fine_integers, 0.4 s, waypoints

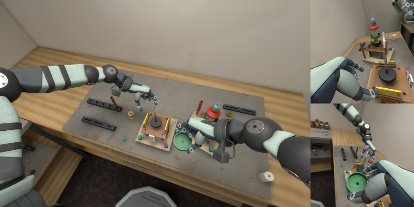R 378 -91 242, -39 38 -84, 71 71 -1, 33, tips 13 8 105, 13 72 106, 5 37 54, -8 35 48. L 513 84 158, -38 -37 -85, -65 76 -3, 36, tips 13 -6 105, 13 -73 105, 6 -37 62, -8 -34 55. Base. Camera 219 -87 675, 50 23 -83, 32 -94 -7
37820,-9116,24169,-9929,-23944,-2872,3331,1290,831,10469,1323,7160,10562,530,3683,5444,-812,3515,4840,51281,8351,15774,8964,-24557,3026,3642,1278,-566,10467,1274,-7265,10537,551,-3672,6213,-816,-3370,5524,0,0,0

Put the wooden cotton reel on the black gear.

37745,-9082,24220,-9930,-23952,-2874,1848,1343,1549,10446,1360,6487,10552,529,3685,5436,-810,3518,4832,51045,10561,15037,12595,-23104,3992,3427,1283,-735,10446,1275,-7040,10538,553,-3671,6182,-813,-3367,5477,-4,1,0
